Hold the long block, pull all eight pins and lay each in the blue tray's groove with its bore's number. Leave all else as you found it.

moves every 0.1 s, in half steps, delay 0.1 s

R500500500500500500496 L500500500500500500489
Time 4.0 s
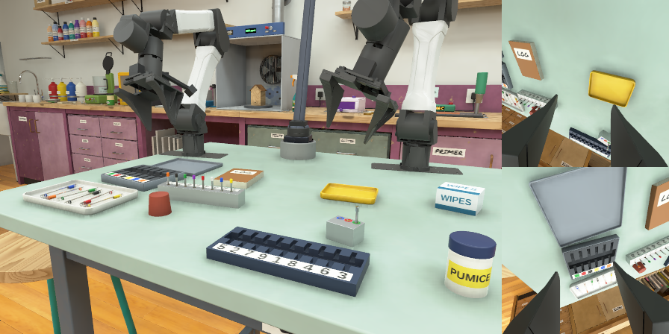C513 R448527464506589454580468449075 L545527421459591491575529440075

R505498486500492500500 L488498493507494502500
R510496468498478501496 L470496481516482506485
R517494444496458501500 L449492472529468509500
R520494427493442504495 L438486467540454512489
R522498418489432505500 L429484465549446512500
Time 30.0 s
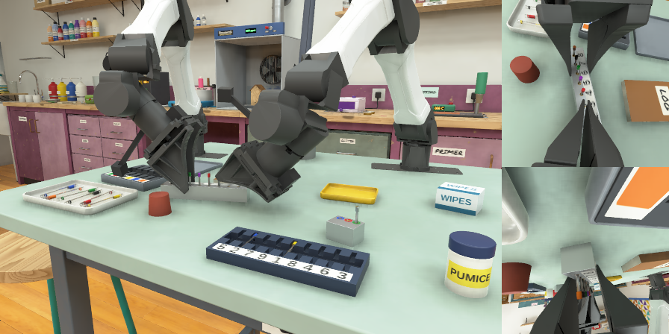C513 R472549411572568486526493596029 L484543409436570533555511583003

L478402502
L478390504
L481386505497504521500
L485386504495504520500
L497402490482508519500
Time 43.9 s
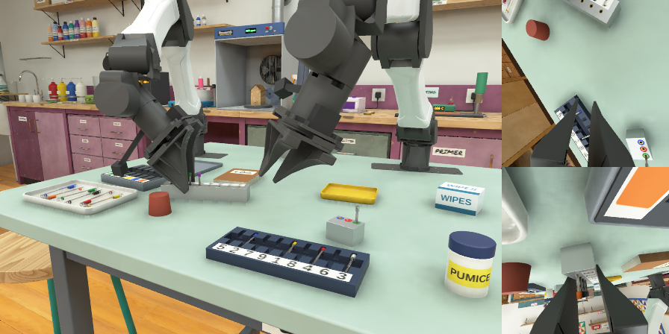C513 R472549411572568486526493596029 L506536376455589497589545505020

L438506586571460502500
L434512587570460498500
L426518591570462492500
L424524590565466489500
L433530577549476491500
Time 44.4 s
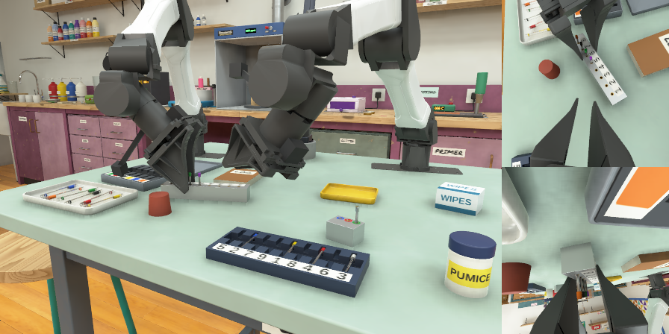C513 R472549411572568486526493596029 L489536398447579530576528559020

L447536557530486494500
L461536535
L473536522503498497500
L483526513
L487518507
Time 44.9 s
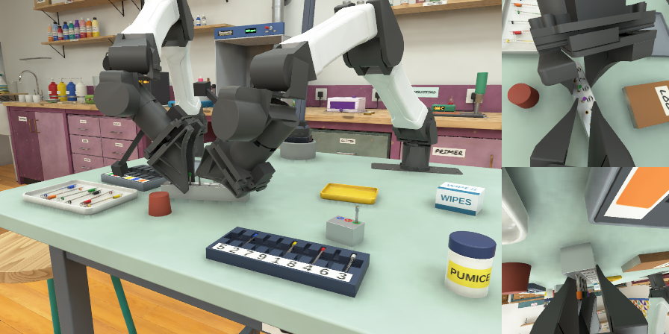C513 R472549411572568486526493596029 L477542410446573541569510572020

L493512504
hold
hold
hold
L496504501500500500479
hold
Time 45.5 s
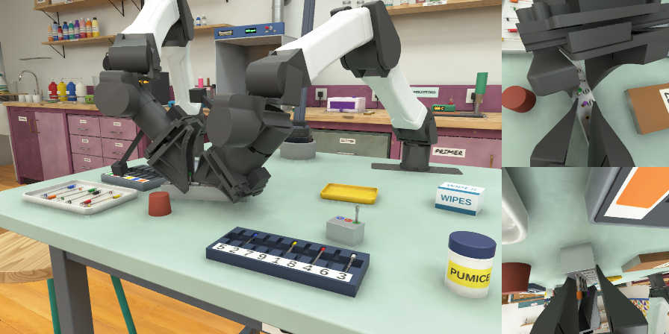C513 R472549411572568486526493596029 L476544411446573542569510572020

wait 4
L493480504502502508500
L487456505502502514500
L482432509503504518500
L479412506504504522500
L479396507
L481390507
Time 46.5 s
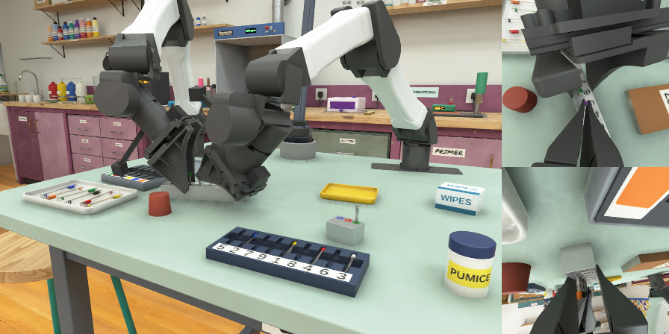C513 R472549411572568486526493596029 L475542411446573541569510572003

L484394508501504520500
L487412505498504517500
L498444494490508511500
L510468483477516508500
L522478463456524505500
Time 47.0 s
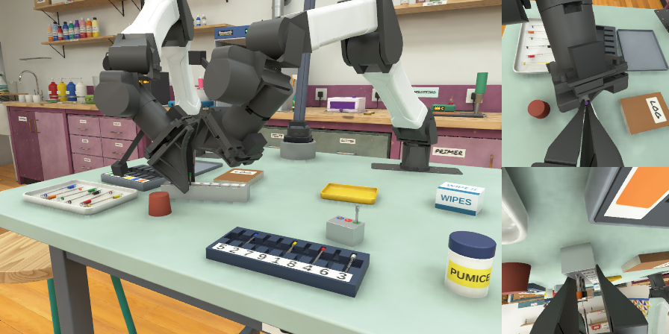C513 R472549411572568486526493596029 L475528409442571540569517571003

L531492444441530503500
L540506432434534499500
R462586551528496528500 L544516429431536495500
R469566539522498521500 L544514431430538493500
R481544523514498515500 L545512433431538489500
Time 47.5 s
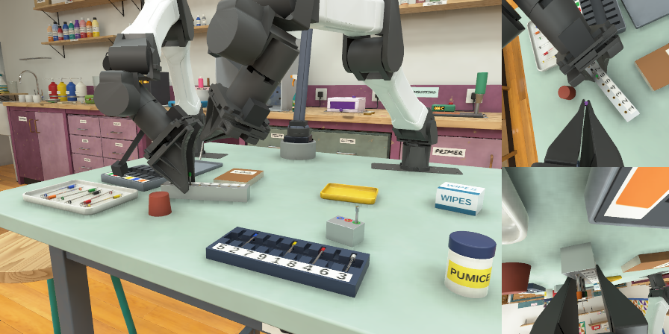C513 R472549411572568486526492596029 L480525399446582521580542542003

R492520510506500507500 L545518433432538485500
R495502497500502500515 L543522433433538480500
R499500496 L536522433434540476500
R497500497500500500500 L531518430433540474500
R489502499 L531524428436540469500
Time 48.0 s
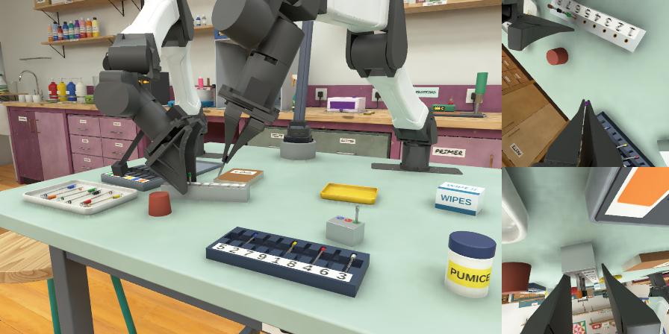C513 R472548411573567486526492596044 L491531383459590485591538485003

R485500498 L530534430440538466500
R473502499 L521544437450534465500
R461504502 L513546445461526469500
R456506505 L508534450475516482500
R462504506 L507528457485506491500
